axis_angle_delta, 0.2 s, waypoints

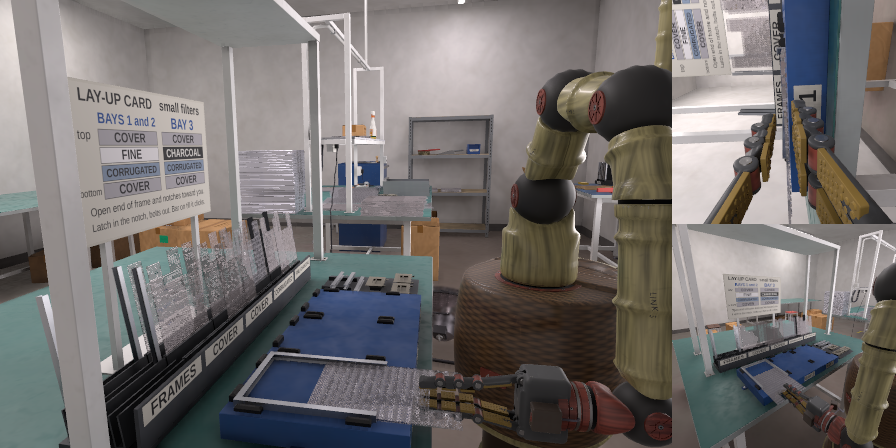R 520 90 795, 62 -79 -1, 0 1 -100, 16. Base. Camera 1003 461 1152, -63 -76 -17, -77 64 -2

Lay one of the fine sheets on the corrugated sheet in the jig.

position: -0.9 1.1 0.0
